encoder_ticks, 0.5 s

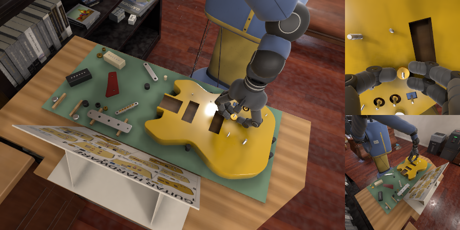R joints 124 -5 -118 96 -56 31 -73, 675 229 59, 0 -1 -100, -9 -100 1, 18, tips 0 -21 159, 15 19 160, -15 19 160. Torso joints 549. Base. Camera 1154 244 716, -47 -24 -85, -56 82 8
3464,1991,704,3140,1413,2397,1216,18,0,-21,159,15,19,160,-15,19,160,549,0,0,2048

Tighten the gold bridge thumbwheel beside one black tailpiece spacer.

3463,1994,707,3144,1413,2392,1226,10,0,-20,159,15,13,160,-15,14,160,549,0,0,2048
